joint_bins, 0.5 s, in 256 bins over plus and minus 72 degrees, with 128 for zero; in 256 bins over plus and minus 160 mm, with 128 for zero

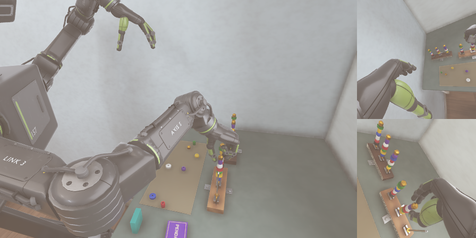R joints 84 36 -80 83 58 -69 46, 627 -166 140, 0 0 -100, 100 8 0, 22, tips 14 29 124, 24 65 125, 6 66 125, -10 41 66, -21 39 59. L joints 137 40 -89 102 -81 95 -117, 425 141 438, 0 0 -100, -100 0 0, 96, tips 15 12 123, 21 -106 124, 4 -106 125, -13 -107 122, -28 -104 102. Torso joints 377. Base. Camera 393 -632 544, 19 86 -47, 97 -24 -4

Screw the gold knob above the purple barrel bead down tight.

128 128 128 128 129 128 128 30 128 133 128 128 123 128 128 122 128 128 127 128 128 128 128 128 128 128 128 128 128 128 255 128 128 128 128 128 128 128 128 128 128 128 128 128 128 128 128 128 128 128
